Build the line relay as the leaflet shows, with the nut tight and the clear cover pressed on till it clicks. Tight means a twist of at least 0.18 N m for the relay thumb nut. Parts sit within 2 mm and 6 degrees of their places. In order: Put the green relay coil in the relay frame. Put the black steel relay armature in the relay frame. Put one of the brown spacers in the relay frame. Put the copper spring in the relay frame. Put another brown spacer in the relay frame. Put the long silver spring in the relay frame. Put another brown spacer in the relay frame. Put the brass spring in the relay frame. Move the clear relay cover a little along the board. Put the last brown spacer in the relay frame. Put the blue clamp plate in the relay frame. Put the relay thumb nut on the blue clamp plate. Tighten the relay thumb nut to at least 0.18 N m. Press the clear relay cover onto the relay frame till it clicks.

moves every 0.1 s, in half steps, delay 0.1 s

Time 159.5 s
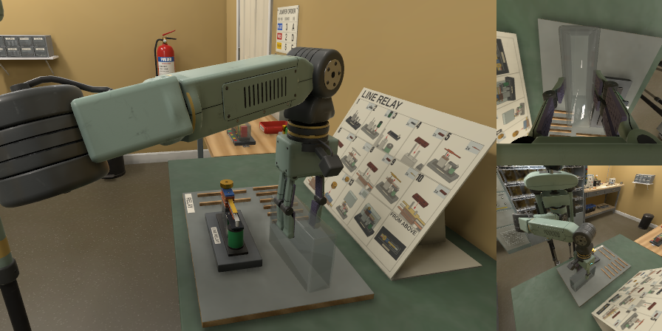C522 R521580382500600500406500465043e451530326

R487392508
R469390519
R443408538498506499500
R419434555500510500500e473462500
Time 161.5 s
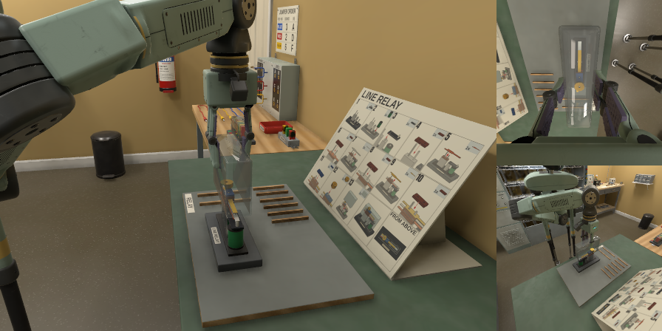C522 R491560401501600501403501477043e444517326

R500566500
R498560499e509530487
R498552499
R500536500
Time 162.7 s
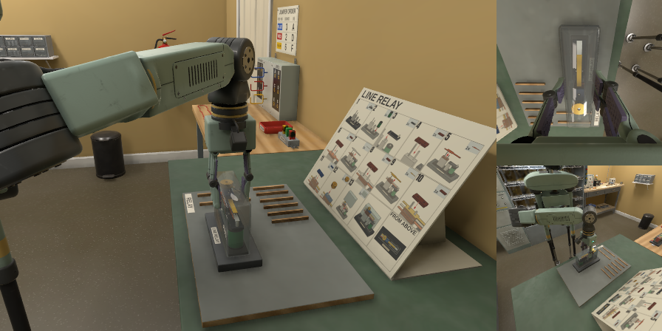C522 R490579401501600501403501477043e446526323

hold
R500516500
R500508500
R500502500
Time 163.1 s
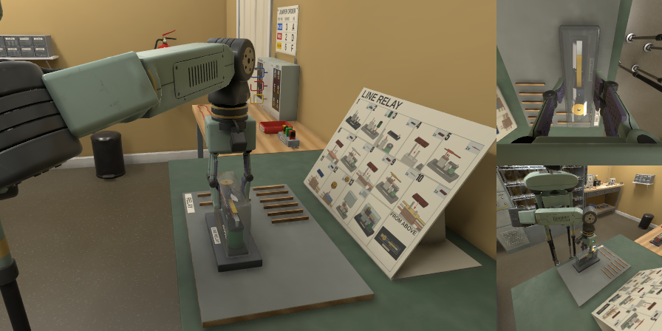C522 R490579401500600500403500477043e446526323

R500496500
R500494500
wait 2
R500496500502500501517
hold
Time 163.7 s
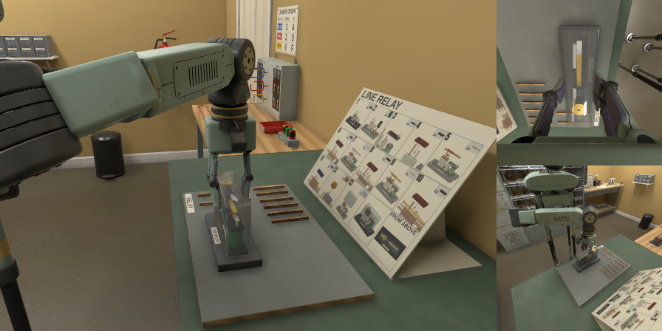C522 R490579401500600500403500477043e446526323

R500486500
R500474500500500500500
R500448500
R496426499
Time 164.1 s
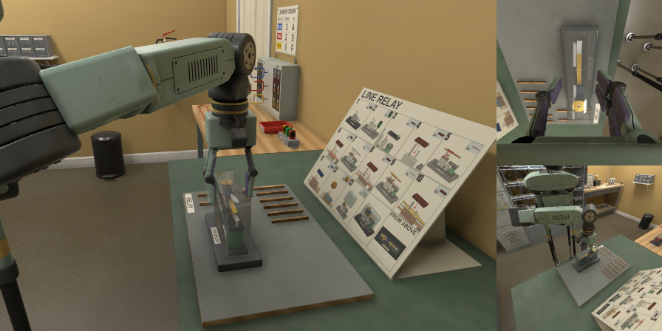C522 R491576401500600501403500477061e446524323

R479412495
R460410491e472468497
R445422488
R441440487
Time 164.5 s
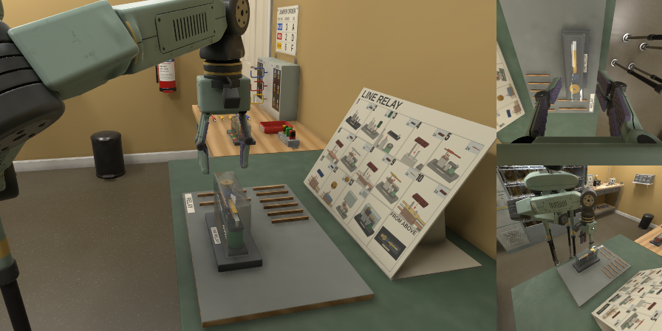C522 R485557400501600501403501477060e440516323

R451458489
R469476495
R487490498
R494496498
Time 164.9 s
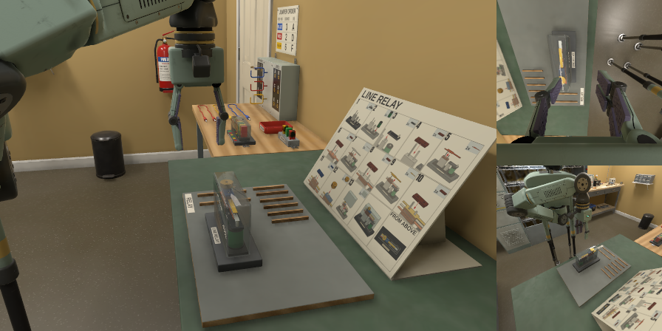C522 R477549398501600501403501477060e435514322

hold
hold
hold
hold
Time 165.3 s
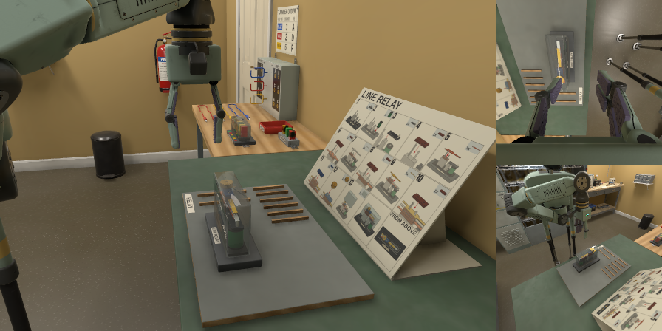C522 R476549398500600501403500477060e435513321

hold
hold
hold
hold
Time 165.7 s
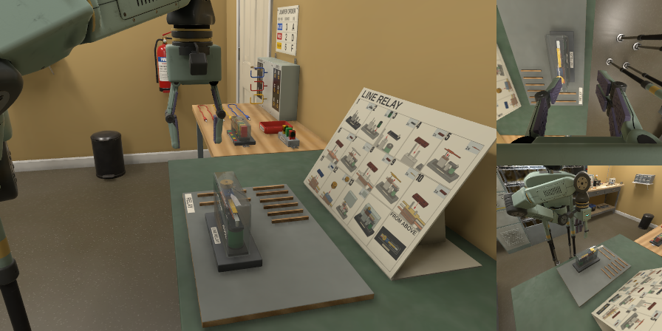C522 R476549398500600501403500477060e435513321

hold
hold
hold
hold
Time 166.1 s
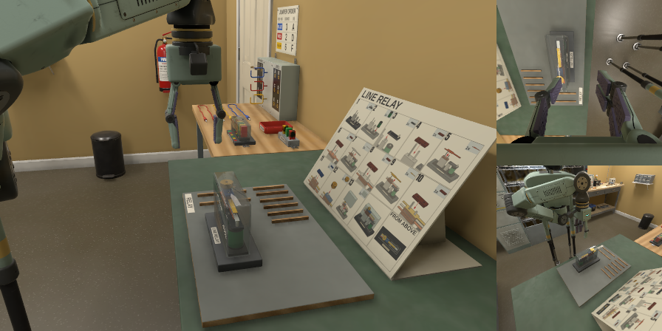C522 R476549398500600501403500477060e435513321

done
